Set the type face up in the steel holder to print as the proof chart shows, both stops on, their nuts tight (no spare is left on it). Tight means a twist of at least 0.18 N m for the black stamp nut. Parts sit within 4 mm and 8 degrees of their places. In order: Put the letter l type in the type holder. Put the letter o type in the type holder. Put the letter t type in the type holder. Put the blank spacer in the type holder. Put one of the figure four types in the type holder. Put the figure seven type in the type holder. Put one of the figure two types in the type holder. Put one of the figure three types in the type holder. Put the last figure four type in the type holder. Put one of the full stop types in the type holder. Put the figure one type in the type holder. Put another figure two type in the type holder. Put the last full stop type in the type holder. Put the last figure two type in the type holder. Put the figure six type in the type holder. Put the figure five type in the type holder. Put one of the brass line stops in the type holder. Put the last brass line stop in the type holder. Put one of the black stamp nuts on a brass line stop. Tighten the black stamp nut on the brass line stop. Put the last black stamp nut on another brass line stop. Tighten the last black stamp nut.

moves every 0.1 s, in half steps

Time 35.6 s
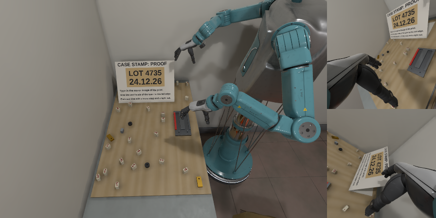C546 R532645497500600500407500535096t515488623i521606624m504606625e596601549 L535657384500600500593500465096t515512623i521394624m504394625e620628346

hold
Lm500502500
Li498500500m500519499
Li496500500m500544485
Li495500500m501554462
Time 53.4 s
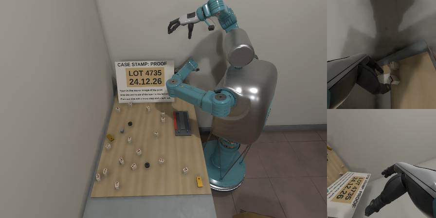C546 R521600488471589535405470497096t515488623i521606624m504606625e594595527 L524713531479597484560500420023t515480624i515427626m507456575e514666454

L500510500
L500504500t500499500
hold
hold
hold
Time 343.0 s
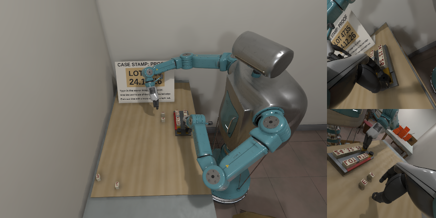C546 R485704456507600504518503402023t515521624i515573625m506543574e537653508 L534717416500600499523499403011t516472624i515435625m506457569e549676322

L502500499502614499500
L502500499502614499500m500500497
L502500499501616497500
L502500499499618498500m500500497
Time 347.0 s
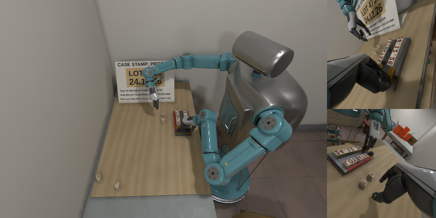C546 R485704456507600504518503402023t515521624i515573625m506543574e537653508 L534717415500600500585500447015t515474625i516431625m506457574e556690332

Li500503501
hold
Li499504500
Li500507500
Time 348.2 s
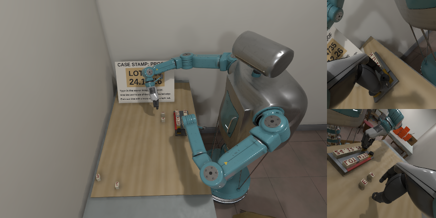C546 R485704456507600504518503402023t515521624i515573625m506543574e537653508 L534717416500600499485499401012t516473624i515435626m506457568e547673323

L502500499501612497500
L501500497501614497500m500500497
L501500497500616500500
L501500497500618500500m500500497
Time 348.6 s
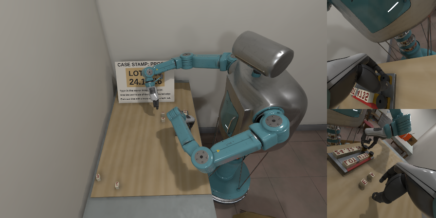C546 R485704456507600504518503402023t515521624i515573625m506543574e537653508 L534717416500600500417500445012t515473624i515435626m507457565e539669337

L501500497500618500500
L499500498500616500500
L499500498500616500500m500499499e483456596
L499500498501616502500
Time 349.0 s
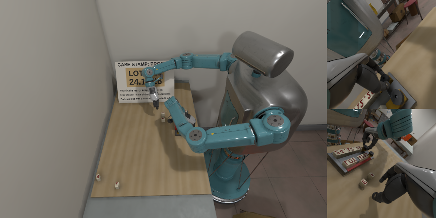C546 R485704456507600504518503402023t515521624i515573625m506543574e537653508 L534717415501600500403501526012t515473624i515436626m507456563e535663358

L499500498501616502500e497462575
L499500498498616501500
L499500498498614501500
L497500499500602500500
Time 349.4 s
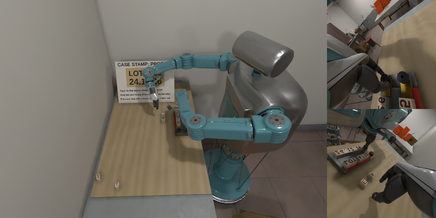C546 R485704456507600504518503402023t515521624i515573625m506543574e537653508 L534717415500600500454501589013t515474624i515437625m507456563e535657371

L497500499500584500500t500492498i501508498
L500500500500548500500t500497499i500503499
L500500500500510500500t500501500i500499500
L500500500500468500500t500501500i500498500
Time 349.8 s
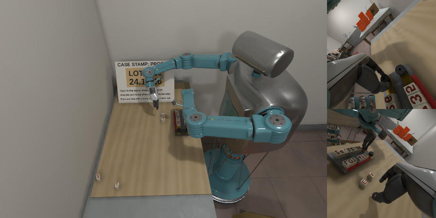C546 R485704456507600504518503402023t515521624i515573625m506543574e537653508 L534717415500600499478501598015t515476624i515435626m507456563e535654373

L500500500500436500500t500501500i500498500
L501500502500408500500t500502500i500498500
L503500501500390500500t500505500i500493500m500500502
L502500499500384500500t500504500m500501506e493514446
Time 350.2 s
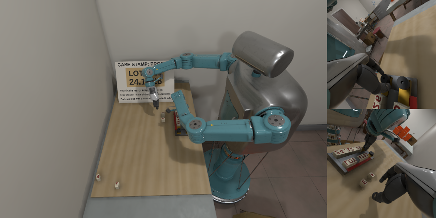C546 R485704456507600504518503402023t515521624i515573625m506543574e537653508 L535717415500600500421501561021t515479624i515430626m507456564e535659369

L500500500500382500500t500501500m500502507e488500430
L498500501500382500500m500501507
L501500502500382500500m500500505
L501500502500382500500
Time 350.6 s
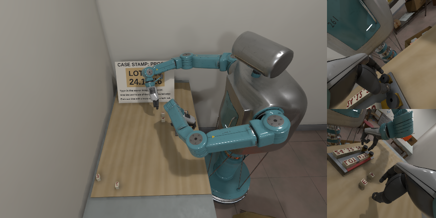C546 R485704456507600504518503402023t515521624i515573625m506543574e537653508 L534717415500600499402500480022t515479624i515427626m507457573e534662353

L500500500503382501500
L500500500503382501500m500499501
L500500500502382499500
L500500500502386499500e531502414
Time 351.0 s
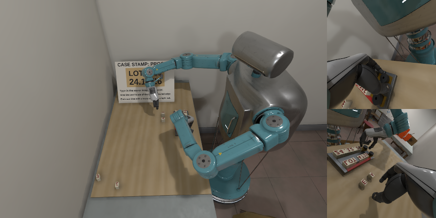C546 R485704456507600504518503402023t515521624i515573625m506543574e537653508 L534718415500600499451499413022t515479624i515427626m507456574e539666331

L503500501501392502500e537518433
L503500503501394502500e556564459
L501500502503390501500e561584480
L497500499501384502500
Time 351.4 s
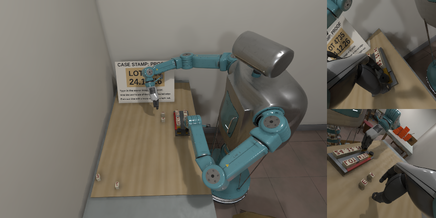C546 R485704456507600504518503402023t515521624i515573625m506543574e537653508 L534718415501600499527499404022t515479624i515427626m507456574e549676322

L498498501501382502500t500499500i500502500
L499496503501392502500t500495500i500506500
L501498502501406502500
L500498500499438503500t500496500i500506500
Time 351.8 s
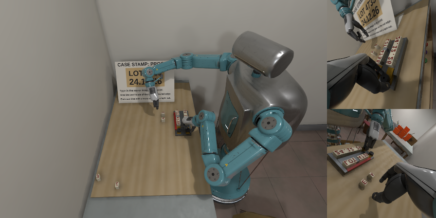C546 R485704456507600504518503402023t515521624i515573625m506543574e537653508 L534718416501600501584499446015t515475624i515432626m507456574e555689330

L500498500499472503500t500496500i500506500
Lt500496500i500506500
Lt500499499i500503499
Lt500495499i501506498m500500499
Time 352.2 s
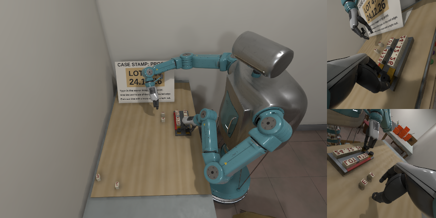C546 R485704456507600504518503402023t515521624i515573625m506543574e537653508 L534717415500600500588500452014t515474624i515435626m507456574e556691333

L501500502500510500500t501491498i502510497m500500497
L503500501500542500500t501489498i502511497
L502500499500574500500i502511497m500500497
L502500499500600500500m500500497
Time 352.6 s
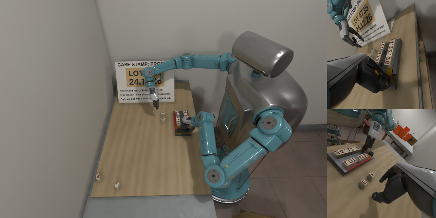C546 R485704456507600504518503402023t515521624i515573625m506543574e537653508 L534718415500600499565499424012t515473624i516435626m507456570e555687327

L503500501499612498500i501512497m500500497
L502500499501614497500m500500497e458428476
L502500499501610497500
L502500499501608497500m500500497
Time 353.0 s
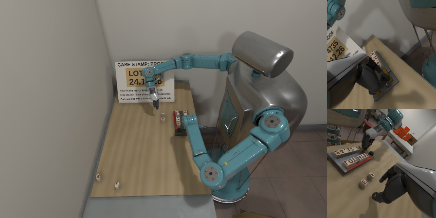C546 R485704456507600504518503402023t515521624i515573625m506543574e537653508 L534718416500600499489499401012t515473624i515435626m507456567e547673322

L502500499501610497500
L502500499502614499500m500500497
L501500497502618499500
L501500497500620500500e462468598
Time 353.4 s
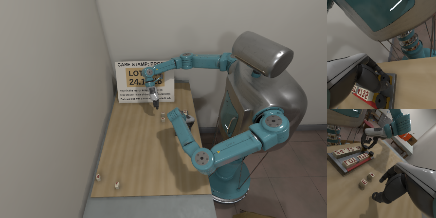C546 R485704456507600504518503402023t515521624i515573625m506543574e537653508 L534718416500600500419500441012t515473624i515435626m507456564e539669336

L501500497500620500500m500499499
L501500497500620500500
L501502497500620500500e488472600
L499500498499620503500
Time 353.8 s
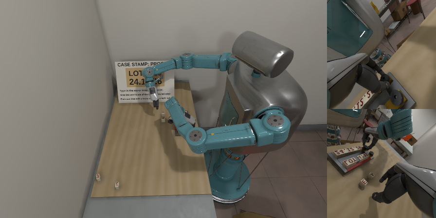C546 R485704456507600504518503402023t515521624i515573625m506543574e537653508 L534718415501600501403500523013t515473624i515436626m507455563e534662357

L499500498499620503500
L499500498500620500500e502474565
L499500498500618500500
L499500498500606500500
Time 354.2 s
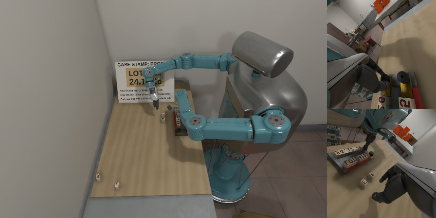C546 R485704456507600504518503402023t515521624i515573625m506543574e537653508 L534718415500600500454500589013t515474625i515436626m507455563e535657371

L499500498500590500500t501491498i502509497
L499500498500556500500t500496499i501504499
L500500500500520500500t500499500i500499500
L500500500500478500500t500501500i500498500
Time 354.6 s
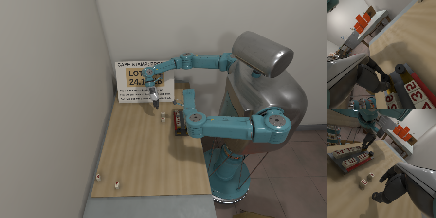C546 R485704456507600504518503402023t515521624i515573625m506543574e537653508 L534718415500600500484500599015t515475625i515435626m507455563e534654373

L500500500500446500500t500501500i500498500
L500500500500420500500t500502500i499498500
L501502502500402500500t500504500i499495500m500500501e501520477
L500502500500392500500t500505500i500493500m500501505
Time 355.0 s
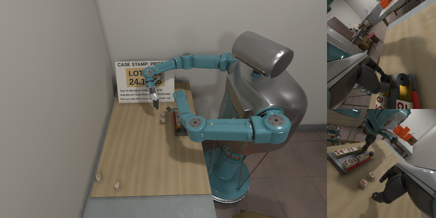C546 R485704456507600504518503402023t515521624i515573625m506543574e537653508 L534718415500600500430500572020t515478625i515431626m507455564e535658370

L500500500500392500500t500503500m500501507e494508447
L500500500500392500500t501500500m499501507e492502435
L501498502500392500500m499500506
L503500501500392500500
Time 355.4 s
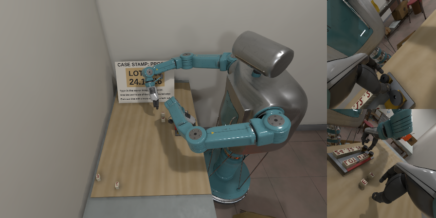C546 R485704456507600504518503402023t515521624i515573625m506543574e537653508 L534718415500600499400500501023t515479625i515427626m506456572e534660357

L500500500500392500500
L498500501502390499500m500500501
L500500500502390499500m500500501
L500500500500392500500
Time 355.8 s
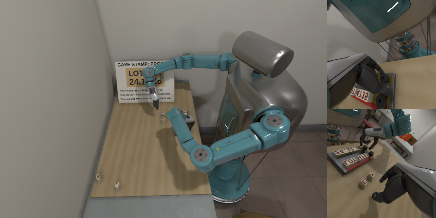C546 R485704456507600504518503402023t515521624i515573625m506543574e537653508 L534718415500600499429499429023t515479625i515427626m506456574e537666337

L500500500501392502500e529504415
L501500502503394501500
L503500501503396501500e541534445
L503500501502396499500e548558468
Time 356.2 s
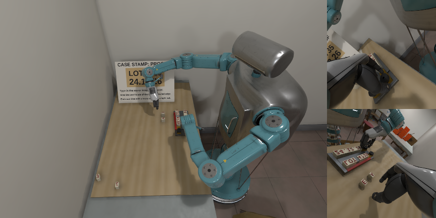C546 R485704456507600504518503402023t515521624i515573625m506543574e537653508 L534718415500600499498499400023t515479625i515427626m506456574e544669323

L500500500500392500500
L500500500501390502500
L498498501501390502500t500498500i500502500
L498498501501400502500t500494500i500506500
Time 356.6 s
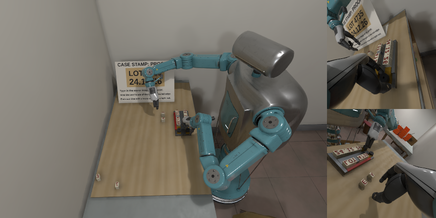C546 R485704456507600504518503402023t515521624i515573625m506543574e537653508 L534718415501600500569499428021t515478625i515428626m506456574e552681324

L498498501499414503500
L500498500499442503500t500494500i500506500
L503500501498474501500t500498500i500506500
L503500501498494501500t500500499i500506500
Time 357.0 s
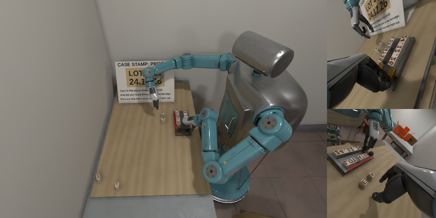C546 R485704456507600504518503402023t515521624i515573625m506543574e537653508 L534717415501600500590500456014t515474625i515434626m506456574e555689333

L500500500t500496499i500503499
Lt501492498i501506498m500500499
L500502500500510500500t501487497i501511496m500500497
L500502500500540500500t502482495i503517495
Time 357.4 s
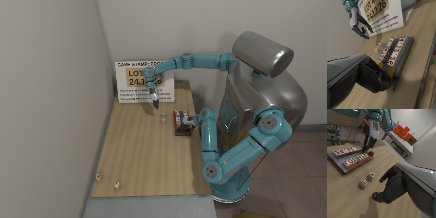C546 R485704456507600504518503402023t515521624i515573625m506543574e537653508 L534718415500600500587500450012t515473624i515435625m506456572e554689333

L501500502500572500500t502480494i503518494m500500497
L503500501500598500500m500500497
L503500501499610498500m500500497
L502500499501610497500t502482495m500500497
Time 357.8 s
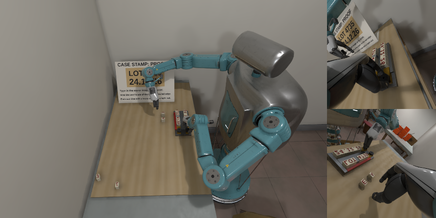C546 R485704456507600504518503402023t515521624i515573625m506543574e537653508 L534718416500600499533499406011t515472624i515435625m506456568e550678322

L502500499501606497500e456430495
L502500499502606499500m500500497
L502500499500606500500
L502500499499610498500m500500497
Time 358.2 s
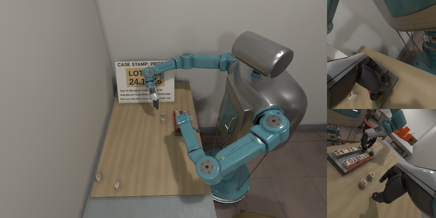C546 R485704456507600504518503402023t515521624i515573625m506543574e537653508 L534718416499600499459499409011t515472624i515435625m506456565e542667325

L502500499499614498500
L502500499501618497500
L504500499502618499500m500499499
L504500499500616500500e476468602
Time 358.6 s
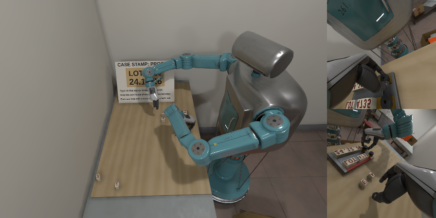C546 R485704456507600504518503402023t515521624i515573625m506543574e537653508 L534718416500600501405501470012t514472624i515436625m506455563e536665344

L501500497498616501500
L501500497498618501500
L501500497500618500500e500474584
L501500497501618502500
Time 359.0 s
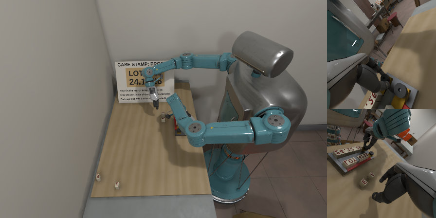C546 R485704456507600504518503402023t515521624i515573625m506543574e537653508 L534718415501600500414501552012t515472624i515436625m506455563e534659364

L501500497501616502500
L501500497499606503500
L499500496499590503500t501484495i502515495
L499500496500556500500t499493498i501506498
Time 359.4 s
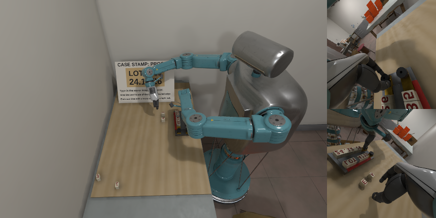C546 R485704456507600504518503402023t515521624i515573625m506543574e537653508 L534718415501600500468500595012t518473624i515436625m506455563e535655373

L499500498500520500500t498500500i500499500
L499500498501484502500t497501500i500498500
L500500500501456502500t497501500i500497500
L500502500500434500500t498501499i500497500
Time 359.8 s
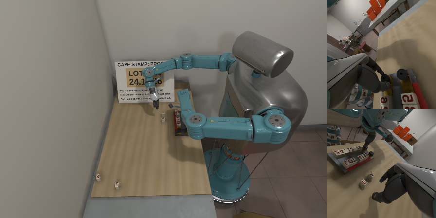C546 R485704456507600504518503402023t515521624i515573625m506543574e537653508 L534718415500600500453500588016t516476625i515434625m506455563e535656372

L500502500500420500500t499503499i500495500m500500501
L500502500500422500500t499505500i500495501m500501505
L500500500500432500500t499504500i500496500m500500506
L500500500500456500500t500501500m500500506
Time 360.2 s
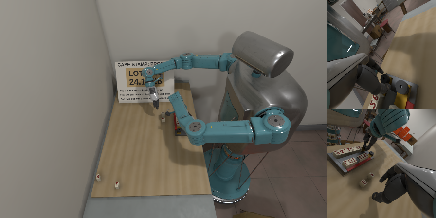C546 R485704456507600504518503402023t515521624i515573625m506543574e537653508 L534718415501600500415501553023t515480624i515428625m506456568e535660367

L500500500500482500500i500499500m500500506
Lm500501504
Lm500501503
hold
Lm500500501
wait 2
L498500501
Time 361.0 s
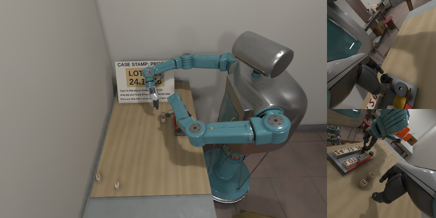C546 R485704456507600504518503402023t515521624i515573625m506543574e537653508 L534718415501600500413501550022t515479624i515427625m506457574e535661365

hold
hold
hold
L498498501501500502500e497490499
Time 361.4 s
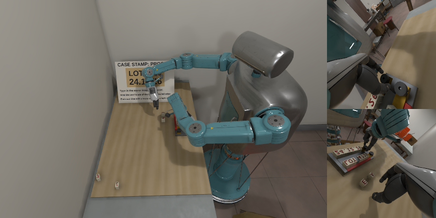C546 R485704456507600504518503402023t515521624i515573625m506543574e537653508 L534718415501600500413501550022t515479624i515427625m506457574e535661366

L498496501
hold
Lt500498500i500503500
Lt500496500i500505500
Li500505500
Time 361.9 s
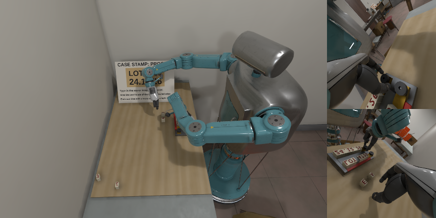C546 R485704456507600504518503402023t515521624i515573625m506543574e537653508 L534717415500600500413500550019t515477624i515430626m506457574e534659366

Lt500496500i500505500
Li500505500
Lt500497501i500506500
Lt500497500i500500499
Lt499500500i500503499
Lt500494498i501510497m500500499
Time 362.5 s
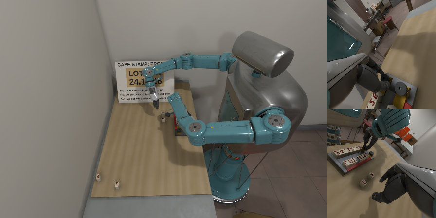C546 R485704456507600504518503402023t515521624i515573625m506543574e537653508 L534717415500600500413500550013t515473624i515434625m506457574e534659365

Lt501487497i502517496m500500497
L498500501500504500500t501482495i503521494
L499500503500522500500m500500497
L499500503500546500500m500500497
L501500502500568500500m500500497
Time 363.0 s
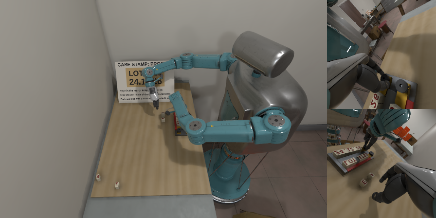C546 R485704456507600504518503402023t515521624i515573625m506543574e537653508 L534717415500600500422500563011t516472624i515435626m507456570e535659368

L500500500501582502500t500484495m500500497
L497500499501586502500e498476526
L497500499498578501500t497484495m500500497
L497500499498548501500
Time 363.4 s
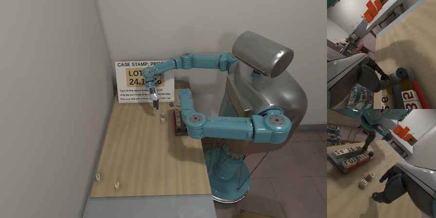C546 R485704456507600504518503402023t515521624i515573625m506543574e537653508 L534717415499600500469500595010t519471624i515436626m507456566e534655373

Lt497488497i503515496
Lt499496499i501504499m500500501
Lt500501500i500498500m500500502
L503500501t500501500i499497500
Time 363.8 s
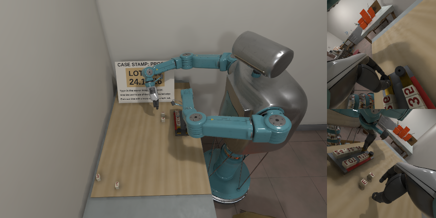C546 R485704456507600504518503402023t515521624i515573625m506543574e537653508 L534717415499600500477500597012t520472624i515435626m507456567e534654373

Lt499502500i499497500
Lt499502500i499497500
Lt499506500i500494500m500500501
Lt497507500i500494500m500501503
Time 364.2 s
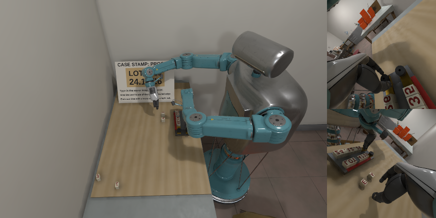C546 R485704456507600504518503402023t515521624i515573625m506543574e537653508 L534717415499600500477500597019t519477624i515429626m507456568e534654373

Lt497504500m500501504
Lt497501500m499500505
Lt498500500i501500499
hold
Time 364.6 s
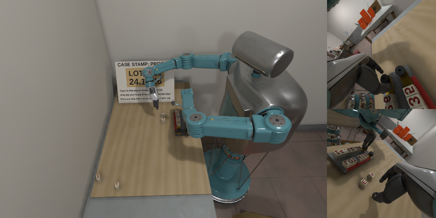C546 R485704456507600504518503402023t515521624i515573625m506543574e537653508 L534717415499600500477500597022t516479624i515427625m506457573e534654373

Li500501500m500499502
hold
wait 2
L500500500500494500500
L500500500500474500500
